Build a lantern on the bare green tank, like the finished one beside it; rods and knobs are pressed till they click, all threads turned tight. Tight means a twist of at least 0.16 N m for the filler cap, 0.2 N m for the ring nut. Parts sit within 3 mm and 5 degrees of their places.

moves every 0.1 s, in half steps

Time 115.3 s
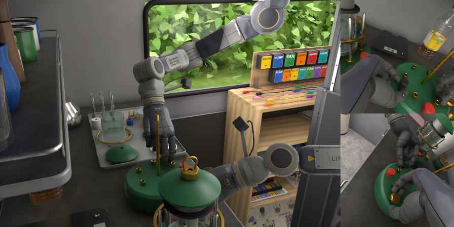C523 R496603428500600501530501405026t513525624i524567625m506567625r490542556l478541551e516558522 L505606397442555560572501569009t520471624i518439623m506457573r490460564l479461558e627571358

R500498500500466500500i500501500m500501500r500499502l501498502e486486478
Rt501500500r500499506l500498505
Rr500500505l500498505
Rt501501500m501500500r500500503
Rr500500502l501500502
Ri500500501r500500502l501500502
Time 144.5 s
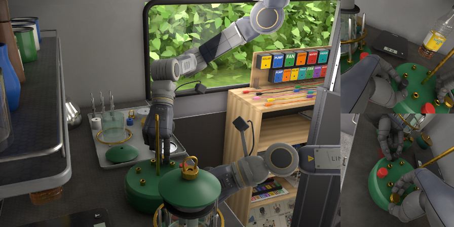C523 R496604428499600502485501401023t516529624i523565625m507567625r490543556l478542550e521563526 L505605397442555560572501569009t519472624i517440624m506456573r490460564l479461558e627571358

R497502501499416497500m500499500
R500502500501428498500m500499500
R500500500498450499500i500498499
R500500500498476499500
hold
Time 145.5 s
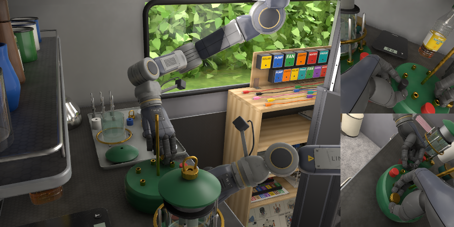C523 R496604428500600501536501407019t516531624i524565625m506565625r490541564l479539558e516558520 L505605397442555560572501569009t519471624i517439624m506456573r490460564l479461558e627571358

R500502500500528500500t501514496i499494498m499493497r500500497l501500497
R500500500500548500500t501515496i499493498m500493498r500500497l501501498
R500500500500568500500r500500497l501501498
R502502501499582502500m500493498l500500498
R502502501499588502500r500500497l500500498
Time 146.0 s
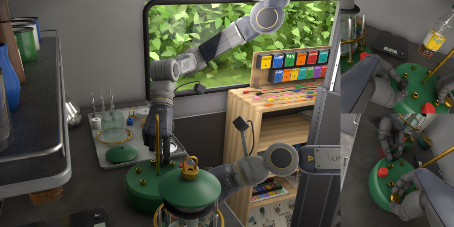C523 R496604428500600501486501401017t515532624i524564625m506564625r490541560l479540554e521563527 L505605397442555560572501569009t519471624i517439624m506456573r490460564l479461558e627571358

R500502500500590500500l500500498
R501502498500592500500
R499502497500598500500m500492497r500501498l500501499
R496502500502604501500t506514495l500501499e508528431
R494506504503606499500t508514496i499497499m498492497
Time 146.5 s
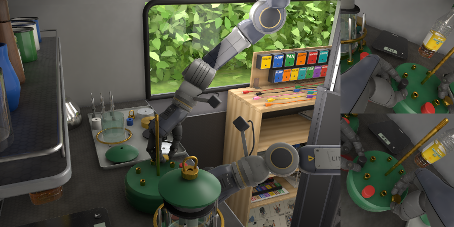C523 R497603427499600500409499458015t515533623i523561624m507566626r490541557l478541551e526572517 L505605397442555560572501569008t519471624i517439624m506456573r490460564l479461558e627571359

R493508506503606499500t506510497i500499500m498492497r499501499l500501499e497508406
R496506505503606499500t501512496i499497499m499489496e496498399
R497504503503596499500t498512496i499496499r499502499
R498504504503576499500t497513496i499494499
R500504504503552499500r500501500
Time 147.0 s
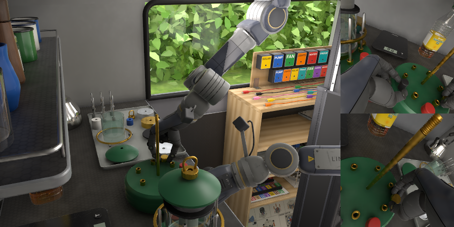C523 R496604426499600499408500539016t517533624i523562625m506565625r490543556l478542551e527572493 L505605397442555560572501569009t519471625i517439624m506456573r490460564l479461558e627571358

R502504505503524499500t499514495i500496499
Rt501513496m499490496
Rt501511497i499498499m499492497
Rt501510497i499499500m499491497
R499500502500500500500
hold
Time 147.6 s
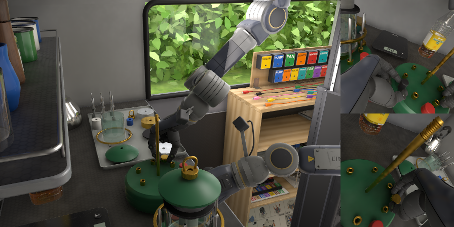C523 R496604426499600500411499545016t516532624i523562625m506566626r490543556l478542551e527572490 L505605397442555560572501569009t519472625i517439624m506456573r490460564l479461558e627571358

Rm500490496
hold
R499500502500500500500
hold
hold
hold
R499500502500500500500
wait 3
R500504504501500498500t501509498m500491497
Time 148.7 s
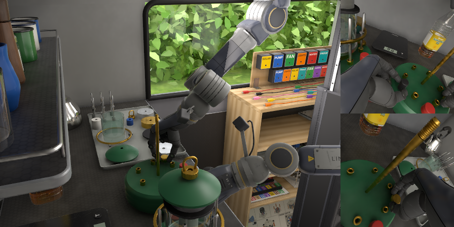C523 R496603426498600499410499544016t515532624i523562625m506566626r490543556l478542551e527572490 L505605397442555560572501569009t519471624i517439624m506456573r490460564l479461558e627571358

R501506507504494495500t500504499i500499500m500496499
R501502507503476497500t500499500i500501500m500501500
R501500507501454498500t499499500i500502500m500502500
R501500507501428498500t499497500i500503500m500504500e496508571
R500502504501406498500
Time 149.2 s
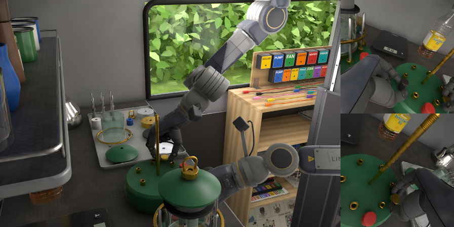C523 R496603427500600500401500511022t516529624i524564625m507568626r490543556l478542551e526573500 L505605397442555560572501569009t519471624i517439624m506456573r490460564l479461558e627571358

R500502504501396498500i500502500m500501500e502500600
R501500503500392500500
R500500500498392499500e496480586
R501500498499394497500m500501500
R502504496499400497500i499499499m501505501
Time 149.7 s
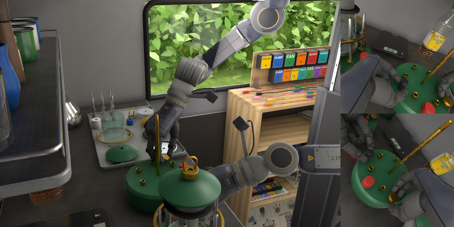C523 R496603428499600502437501422023t516528624i524568625m506565624r490543556l478542551e525569523 L505605397442555560572501569008t519471624i517439624m506456573r490460564l479461558e627571358

R499510497499406497500i499498499m501506502
R498506499498418499500i499498500m500505502
R497502501498432499500m500503501
R500502500499458497500m500503501
R500502500499484497500i500499500e493490497
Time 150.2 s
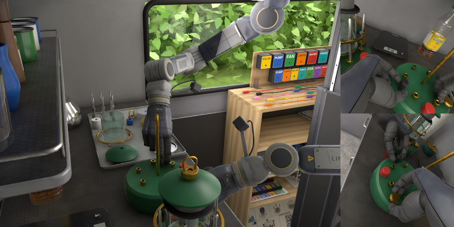C523 R496604428499600500500500400024t516528624i523566625m506569626r490543556l478542551e520562525 L505605397442555560572501569009t519471624i517439624m506456573r490460564l479461558e627571358

hold
Ri501500500
Rm500499500r500498505l501498504
Rt499502500i501500500m500495500r500497510l501497509
R500502500502504501500
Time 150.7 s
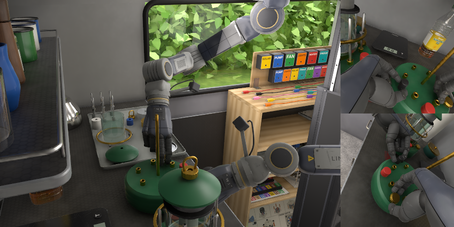C523 R496604428500600500502500400024t515529624i524566625m506568626r490541561l479540555e519561526 L505605397442555560572501569009t519471624i517439624m506456573r490460564l479461558e627571358

R500502500502506501500t500499500m500499499
R500502500500506500500t501505499i499496499m500498499r500500501l500500501
R500502500500522500500t501512497i499493499m500495498r500500497l500500498
R500502500500542500500t502516495i499491498m500493497l501500497
R500504500500562500500r500500497
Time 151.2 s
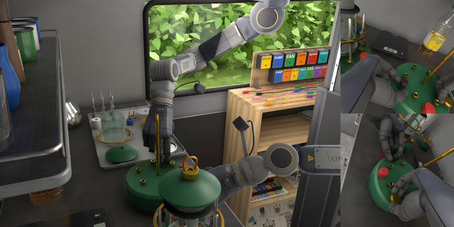C523 R496604428500600500483500401017t514532624i524563625m506565625r490540563l479539558e521563527 L505605397442555560572501569009t519471624i517439624m506456573r490460564l479461558e627571358

R500504500500580500500t503515496m500493498r500500497l501501497
R500502500502590501500t505515496
R498502499502598501500t507515496r500500497l500500498
R496502500502604501500t510515496r500501497l500500498e509530432
R491504505502608501500t507514496i499498499m497491497l500500498
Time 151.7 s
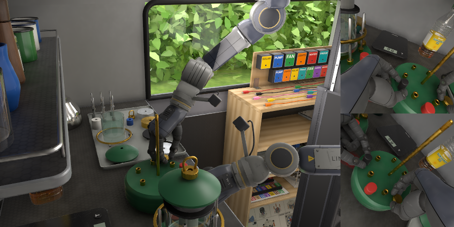C523 R498603426500600499415500448012t516535623i523558624m509567626r490541559l479540554e526572517 L505605397442555560572501569008t519471624i517439624m506456573r490460564l479461558e627571359

R489508510502608501500t502508497i500501500r500501498l500501498e498508409
R492510514503608499500t498498500m497493497r500501498e496498403
R495508511503598499500t495500500m499494498l500501499
R498508508503578497500t497508498i499499500m500494498r500501499l500501499
R501506507503552497500t498513496i499497499r500501499
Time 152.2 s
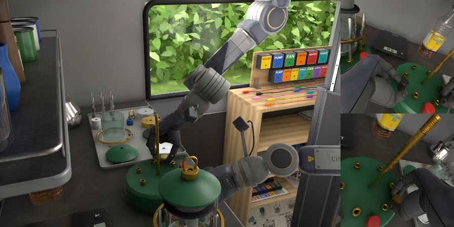C523 R496604426499600499406500535014t518535623i524559624m506567626r490542557l478541552e526572493 L505605397442555560572501569009t519471624i517439624m506456573r490460564l479461558e627571358

R502506510503526497500t500514495i499497499m500492497
Rt502513495i499497499m500490497
R501508512
hold
R499500502500500500500
hold
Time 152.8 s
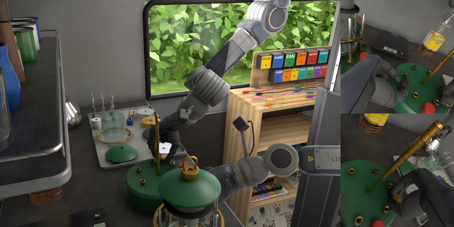C523 R496603426499600499411499545011t518537622i523558623m507568626r490543556l478542551e527572490 L505605397442555560572501569009t519471624i517439624m506456573r490460564l479461558e627571358

hold
hold
R499500502500500500500
Rt501511497i499497500
hold
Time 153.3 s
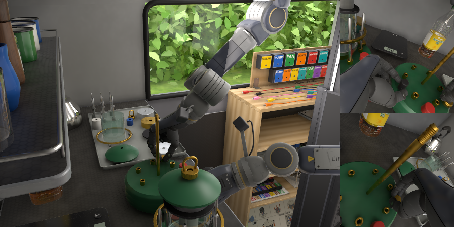C523 R496603426498600498411499545006t520540621i523557624m507567626r490543556l478542551e527572490 L505605397442555560572501569009t519471624i517439624m506456573r490460564l479461558e627571358

Rm499489496
R501504503t499506498i500498499m499492497
R504508506503498497500t499502499i500499499m500498499
R506512511504494495500t500499500i500501500m500501500
R504510511504480495500t499497500i500503500m500503500
R502506510504462495500t498496500i500504500m500504500
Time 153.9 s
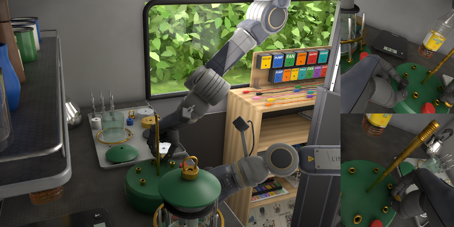C523 R496603426498600499408499539008t523539622i523558623m506568626r490543556l478542551e527572492 L505605397442555560572501569009t519471624i518439624m506456573r490460564l479461558e627571358

R502506510503440497500
R502506510503424497500t497496501i500503501m500501500e497508578
R501506507503416497500t496497501i500502501m500499500e498502585
R499506506501414498500t495498501 L500524500
R499508506501414498500i499500500e505496579
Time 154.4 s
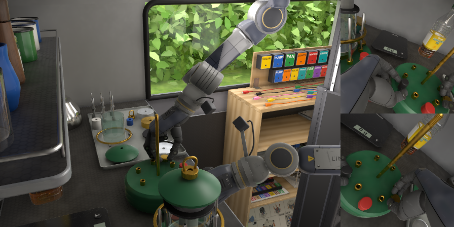C523 R496603427500600500404500471016t524535622i523563624m507570626r490543556l478542551e527574511 L505605397442555560572501569009t519471624i517439624m506456573r490460564l479461558e627571358

R499508506503416499500t494499500e498486572
R498508504501430498500e497484554
R497508501499446497500t495502499i500496499m501505502e497486536
R499508497501468498500t496504499i500495498m502506502e498492519
Ri500494498m502508503e499498506
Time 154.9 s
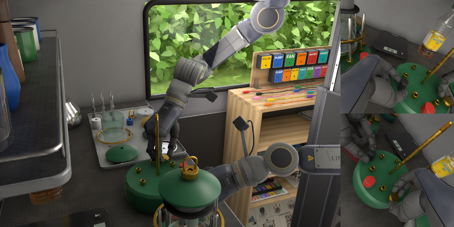C523 R496603428499600500434499425018t519532623i523566625m506564624r490543556l478542551e526570523 L505605397442555560572501569008t519471624i517439624m506456573r490460564l479461558e627571358

Rt498505499i499493498m502509503
R500508500501498498500t499506498m502510503
Rt499506498i499492498m502511503
R499510497t495502500i500498500m500502501r500498510l501498508
R499512497501500498500t498513496i500493498m499492497r500498508l501498506
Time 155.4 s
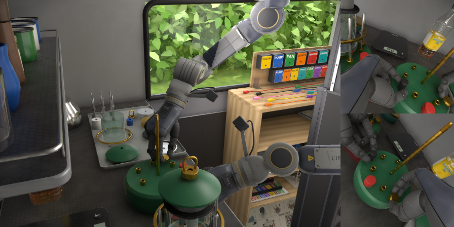C523 R496603428499600500434499425018t518532623i523565625m507565625r490542558l478541553e526570524 L505605397442555560572501569008t519471624i517439624m506456573r490460564l479461558e627571358

R499514497501502498500t500526490i499487496m498486495r500500503l500499503
R498514499503500497500t502531486i499485495m499485494r500500497l500500498
R500512500503496497500t503531486r500500497
R498514499503498499500r500500497l501501498
R498516499501504498500m499485493l501501498
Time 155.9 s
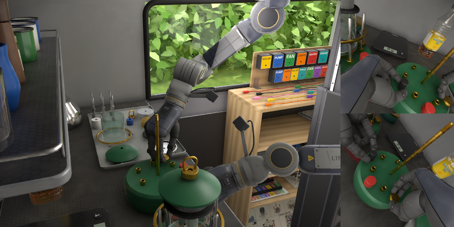C523 R496603428499600500434499425014t518533623i524563624m506563624r490541560l479540555e526570523 L505605397442555560572501569008t519471624i517439624m506456573r490460564l479461558e627571358

R498516499501518498500r500501497l500501498
R498516499503532499500
R498516499503538499500t503528488m500486494r499501498l500501498
R498518499503540499500e502510472
R497518501503540499500t505523491i497491497m500487495r499501499
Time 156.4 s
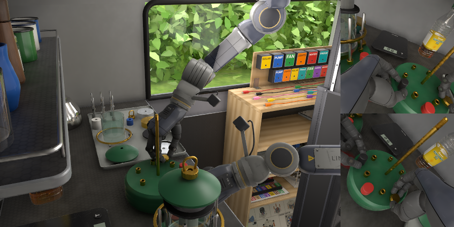C523 R497603428499600499418499443014t515534622i524562624m505564624r490542557l479541552e527573518 L505605397442555560572502569008t519471624i517439624m506456573r490460564l479461558e627571359

R496516500501540498500
R496516500502540496500
R497516503503538497500
R497518503503524499500t511524491i498492498m500487495r500500501l500500501
R498516504503510499500
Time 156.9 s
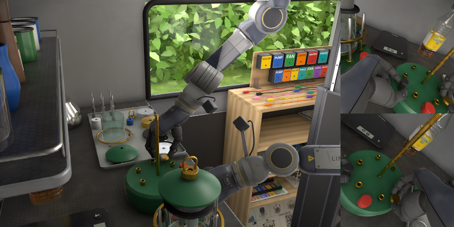C523 R496603427499600499403499476014t511533623i523562624m505564624r490543557l478542552e527575510 L505605397442555560572501569008t519471624i517439624m506456573r490460564l479461558e627571359

R498516504t513525489i498492497
Rt513526489i498490496
hold
Rt512528488i498488496m500487494r500500499
hold
hold
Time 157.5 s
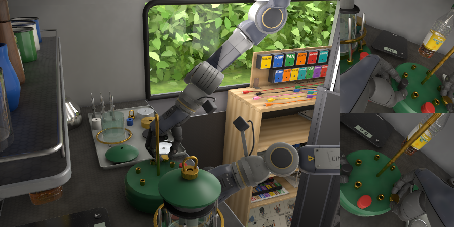C523 R497603428499600500403499477014t515533623i523563624m506563624r490542557l478542552e527575509 L505605397442555560572502569008t519471624i517439624m506456573r490460564l479461558e627571358

R497512501t505515495i499494498m500493497
R497508501t499500500i499500500m499500500r500500501
R497508501501498498500t500498500i500502500m500501500
R497508501501494498500t501498500i500503500m500503500
R499504502501480498500i500502500m500502500e496494518
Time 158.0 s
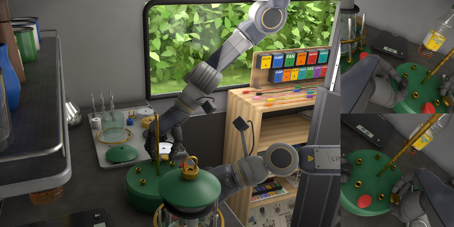C523 R496604428500600500404500473021t515530623i523565624m505566624r490542558l478542552e527575510 L505605397442555560572501569009t519471624i517439624m506456573r490460564l479461558e627571358

R499500502501464498500
R497498501500446500500
R497500501500432500500i500499500r500500499
R499502502500438500500e494482546
R500506500500454500500
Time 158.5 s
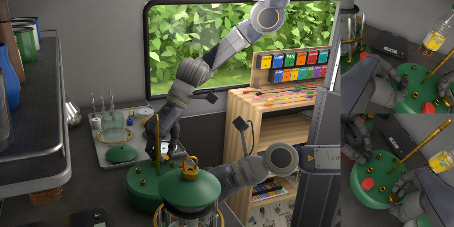C523 R496603428499600500430500429020t516530623i523566624m505563623r490542557l478542552e526572521 L505605397442555560572501569009t519471624i517439624m506456573r490460564l479461558e627571358

R501506498501474498500
Ri500498500m501504502
Ri500497499
R501506498m501505502
Rt499502500i500500501m501503502r500498509l501497507
R501508498501502498500t501516496i499494499m501496499r500498507l501498505
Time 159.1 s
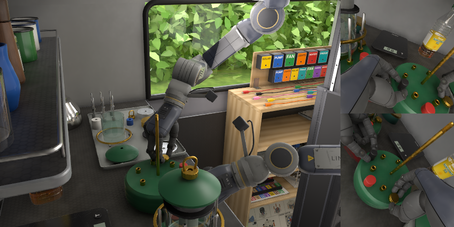C523 R496603428499600500435500424019t516530623i524566624m506563623r490541559l478541554e526570523 L505605397442555560572501569009t519471624i517439624m506456573r490460564l479461558e627571358

R501512498501504498500t503528489i498487496m500490496r500500502l501499502
R501512498501502498500t503531487i498485495m500487495r500500497l501501498
R501510498501498498500t503531486i498485495m499486494r500500497
R501512498501500498500r500500497l500500498
R501514498501506498500l500500498
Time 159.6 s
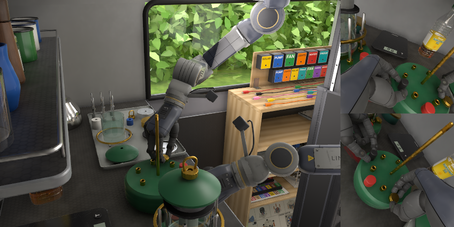C523 R496603428499600500435499424015t515533623i524564624m505562623r490540560l479540555e526571524 L505605397442555560572501569008t519471624i517439624m506456573r490460564l479461558e627571358

R499514497502520496500r500501497l500500498
R499514497502534496500
R499514497501540498500t505530486r500501498l500501498
R499514497503542499500e504512471
R498514499503542499500e502508468
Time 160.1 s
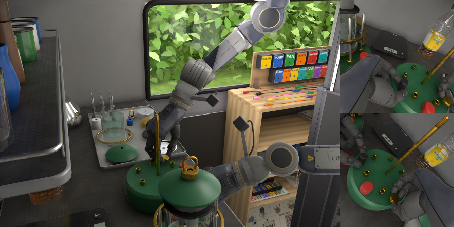C523 R496604428499600500416499445014t511533622i524563624m505563624r490542557l478541552e527573518 L505605397442555560572501569008t519471624i517439624m506456573r490460564l479461558e627571358

R498514499501542498500t510530487m501484493r500501499l500501499e502510468
R498514499501544498500e502508466
R498514499501540498500t514530487e502506466
R500514500500526500500
Rt516530487m498483492r499501499
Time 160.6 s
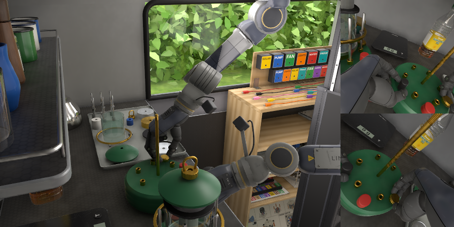C523 R496604428499600500403499475013t508534622i524562624m508563624r490542556l478542551e527574510 L505605397442555560572501569008t519471624i517439624m506456573r490460564l479461558e627571358

Rt517530486
hold
Rt519530486m497482491
hold
Rt520530485
hold
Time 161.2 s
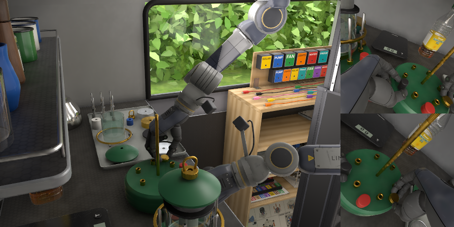C523 R496604428499600500403499475013t510534622i524563624m506561623r489543556l478542551e527575510 L505605397442555560572501569008t519471624i517439624m506456573r490460564l479461558e627571358

R500512496501502498500t515524491i497489497m499488495
R500510496501500498500t504508498i499496499m500496499
R500506496t499499500i500500499m500501500
Rt499498500i500501500m501503500
R501504498500504500500t500498500i500503500m500504500
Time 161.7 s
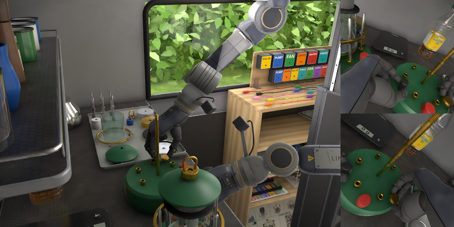C523 R496604428500600501403500475017t508531622i524564624m505563624r489543556l478542551e527574510 L505605397442555560572501569009t519471624i517439624m506456573r490460564l479461558e627571358

R501496498t501498500i500504500
R500486500m500502500
R500476500500502500500t501498500i500499500
R500474500t503497501i500499501r500499502l500499501
R500482500t504496501i500500501m501502501r500498506l501498505
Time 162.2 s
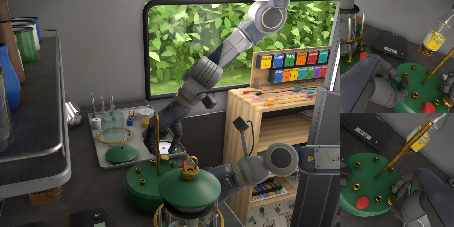C523 R496599427499600501403500476023t510528623i524567625m506566624r490543556l478542551e526573508 L505605397442555560572501569009t519471624i517439624m506456573r490460564l479461558e627571358

Rt504497501r500499504l501499504
Rt503498501i500501500r501497504l501498504
Ri499501500m500501501r501498504l501498503
Ri499501500r500500502l500500501
Rt500496501i499506501m499497498l500501500
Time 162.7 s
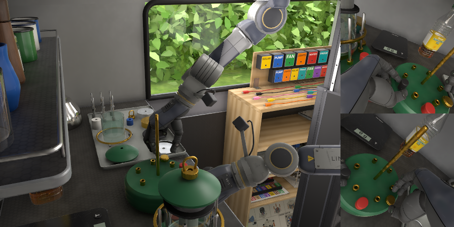C523 R496599428500600501403500476028t514525624i523568625m506569625r490540563l479539557e525573508 L505605397442555560572501569009t519471624i517439624m506456573r490460564l479461558e627571358

Rt500485502i497518502m499483486r499502500l500501500
Rt501472501i496529501m499476469r500500502l500500501
Rt501469498i495529498m500482459l500500502
Rt501477497i494519496m501493466r500500502
Rm501498484r500500502
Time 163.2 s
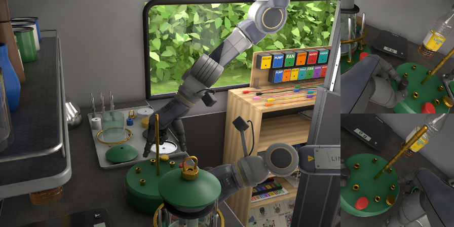C523 R496599428500600501403500477066t515492624i518603625m506544581r490541565l478539558e525573508 L505605397442555560572501569009t519471624i517439624m506456573r490460564l479461558e627571358

Rm501499494l501500501
Rm500500497
R498498504t500509501i500496501 L502520501l500500501
R496482522i500490502 L502504501t496502500i498493501r500500501
R494462546498498499500t500508501i500492501 L502484501t496508500i498488501m500500501
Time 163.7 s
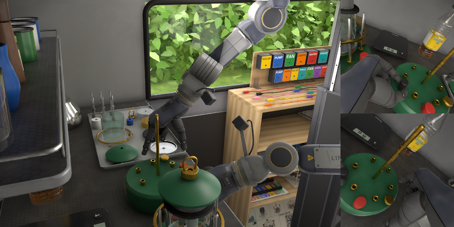C523 R496597430500600501403500477062t515495624i515600625m506544574r490541566l479539559e526573510 L505605397442556560572501569009t519471624i517439624m506456573r490460565l478461559e627570358

R491458573495486498500t500505501i500494501e511500571 L500466500t496512500i498484501r500500501l501500501
R489464596493472497500t500517501i500485501m500500497r500500498l500500499e532506603 L504454502496502498500m500500501r500500501
R486474608489462495500t500501500i500499500m501500500r500499500l500499500e558512614 L519462502486510498500
R484484612487458494500t500496499m500500501l500500501e573510608 L530474501472520498500
R479494613490458493500r500500501l500500501 L531484499465524499500t500501500
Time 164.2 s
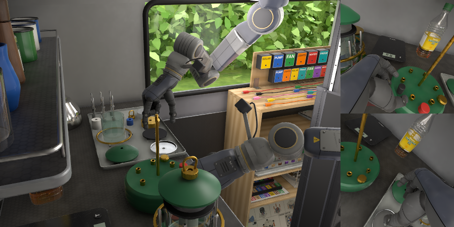C523 R492589455504600493413500451051t515502625i515592626m507544574r490540566l479539559e537575536 L509597397448564556577507563028t515483624i515423625m506456574r490460566l479461559e626559350

R477500613491456491500 L529492498460526501500
R478508611489456491500i500501500 L529496498459526503500
R478512611489456491500 L530496501460524506500e504458482
R480518610492456490500 L532498502461522508500
R481524608493456490500 L533498500460520510500
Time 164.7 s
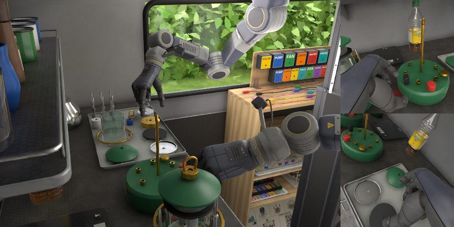C523 R485591485517598488440501420056t515498624i515595626m506544575r490540566l478539560e550572552 L517596396456581539588530537029t515484624i515423625m506456574r490460566l479461559e628547344

R484528598493458490500 L533500500463518514500
R484532587494462489500 L535502501464518516500
R489534572497472492500 L535504501466516517500
R494536557500482496500e486482507 L533504500469514519500
R497534540501490498500e493490506 L536506499470514522500
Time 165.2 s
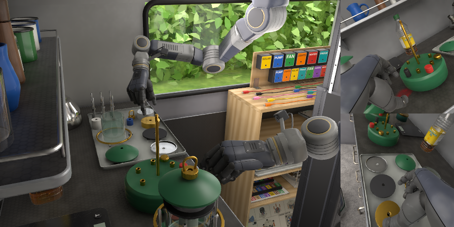C523 R481600508529595490467500406056t515498624i515595626m506544575r490540566l478539560e546566555 L526597395448584517585551509029t515484624i515423625m506456574r490460566l479461559e641554347

R500528529 L538508500472512522500
R502516514 L534512498479508521500
L527514499486506516500
L516512499492504507500
hold
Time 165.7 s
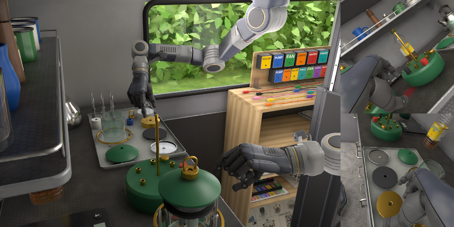C523 R481604512529595491468500405056t515498624i515595626m506544575r490540566l478539560e546567555 L533599394436576507576565492029t515484624i515423625m506456574r490460566l479461559e658568362

hold
hold
hold
hold
R504496502 L504498502
